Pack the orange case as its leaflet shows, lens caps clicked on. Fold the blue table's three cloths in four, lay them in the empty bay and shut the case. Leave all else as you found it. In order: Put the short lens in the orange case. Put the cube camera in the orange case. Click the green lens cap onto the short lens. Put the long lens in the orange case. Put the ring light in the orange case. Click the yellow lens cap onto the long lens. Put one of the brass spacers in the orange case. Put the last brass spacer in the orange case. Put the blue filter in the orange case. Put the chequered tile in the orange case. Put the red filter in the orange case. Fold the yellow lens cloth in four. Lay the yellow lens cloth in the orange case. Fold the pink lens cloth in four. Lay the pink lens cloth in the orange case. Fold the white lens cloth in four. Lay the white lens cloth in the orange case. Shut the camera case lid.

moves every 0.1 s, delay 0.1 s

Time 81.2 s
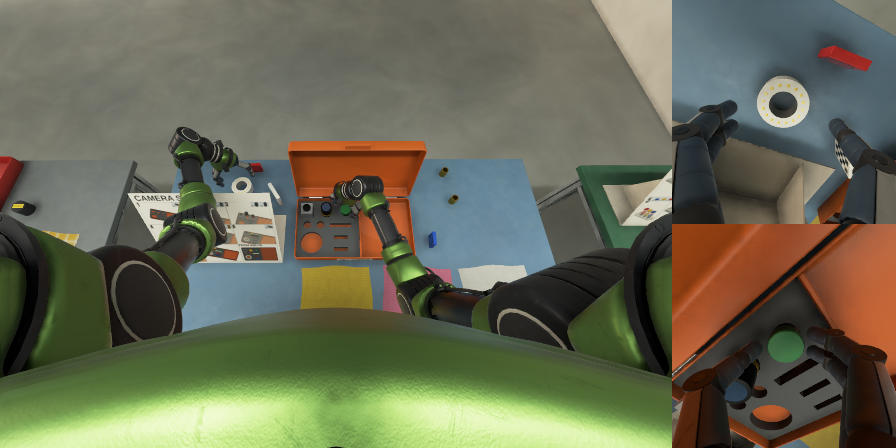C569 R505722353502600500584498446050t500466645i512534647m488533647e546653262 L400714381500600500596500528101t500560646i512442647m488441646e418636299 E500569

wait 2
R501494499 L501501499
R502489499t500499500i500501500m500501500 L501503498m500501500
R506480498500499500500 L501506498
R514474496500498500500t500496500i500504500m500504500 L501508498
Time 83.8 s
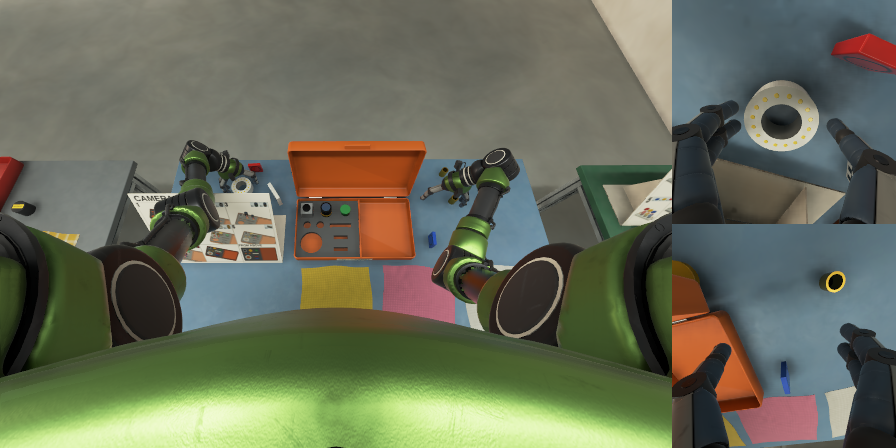C569 R594708355499600500599501487122t500430645i512569647m488569647e568648278 L401728381500600500596500529097t500557645i512443646m488444646e415631306 E500569

Rt500499500m500501500
hold
hold
hold
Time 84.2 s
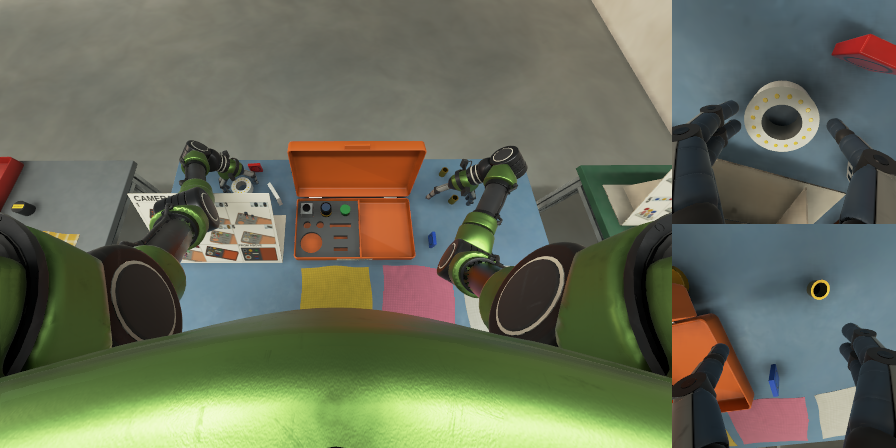C569 R598708356500600500599500489125t500428645i512570647m488570646e571647280 L400728381500600500596500529097t500557645i512443646m488444646e414630306 E500569

hold
hold
R499500499 L500498498
hold
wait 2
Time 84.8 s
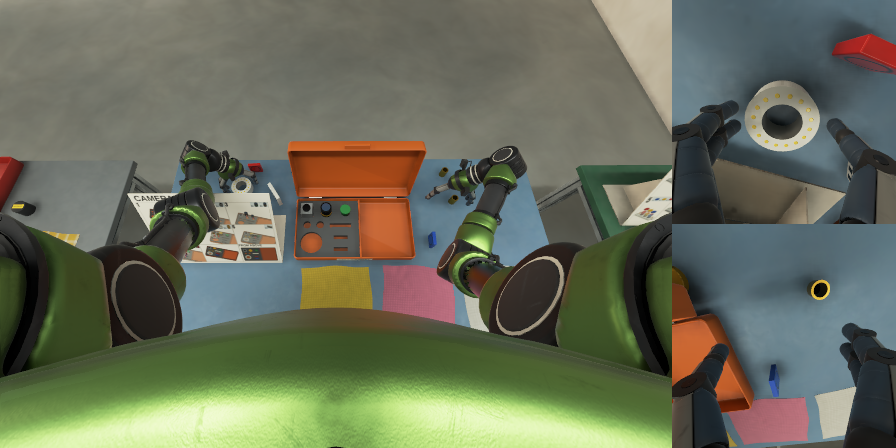C569 R598708356500600500599500489125t500428645i512570647m488571646e570647280 L400727381500600500596500529097t500557645i512443646m488444646e415631306 E500569

hold
Lt500495500i500505500m500506500
hold
Lt500495500i500505500m500506500
Lt500495500i500506500m500506500
